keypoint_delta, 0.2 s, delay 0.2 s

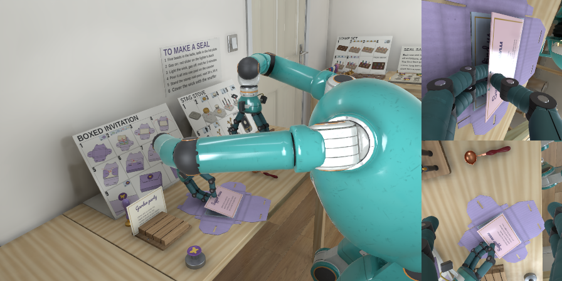R 108 417 1055, -1 100 -1, 69 0 -73, 126, tips 0 -75 146, 12 74 147, -12 74 147. L -38 572 938, 63 75 -21, 72 -66 -21, 0, tips 0 7 145, 12 -9 147, -12 -9 147. Base. Camera 607, -3 37 93, 100 7 0

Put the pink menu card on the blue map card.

R500500500t500500500i500500500m500500500 L500500500507494498494506502t500506500i500495499m500494499 B500500500
